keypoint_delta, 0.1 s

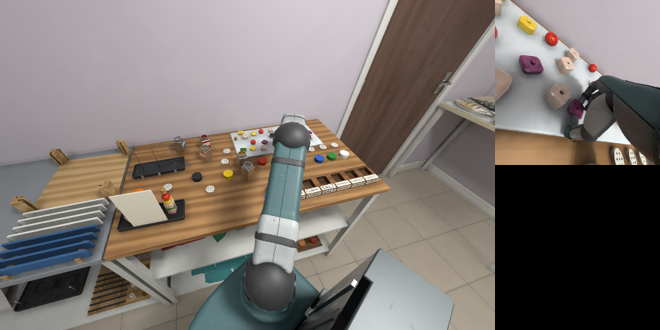R 213 655 840, 7 100 1, 15 -2 99, 16, tips 17 25 106, 17 67 107, 6 44 71. Base. Head -42 44. Camera 1521, 0 69 72, 100 0 0

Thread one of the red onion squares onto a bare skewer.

R498485499502500515498501485t501503499i501495499m500500498 B500500500
